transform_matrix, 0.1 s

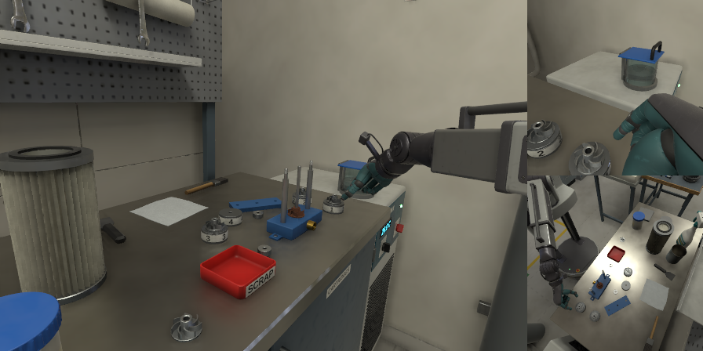R 682 -410 66, 58 19 -79, 30 -95 -1, 35, tips 15 9 122, 15 82 122, 6 36 86, -8 31 78, -18 32 71. Base. Camera 330 340 319, 64 -72 -26, -74 -67 4
matrix: 0.759 0.297 0.580 0.682 0.230 -0.955 0.188 -0.410 0.609 -0.009 -0.793 0.066; gripper: 0.035; thumb: 0.015 0.009 0.122; index: 0.015 0.082 0.122; middle: 0.006 0.036 0.086; ring: -0.008 0.031 0.078; little: -0.018 0.032 0.071
base: 0.000 0.000 0.000

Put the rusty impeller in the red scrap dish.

matrix: 0.793 0.297 0.531 0.657 0.242 -0.955 0.172 -0.377 0.558 -0.007 -0.830 0.081; gripper: 0.033; thumb: 0.015 0.011 0.122; index: 0.015 0.081 0.122
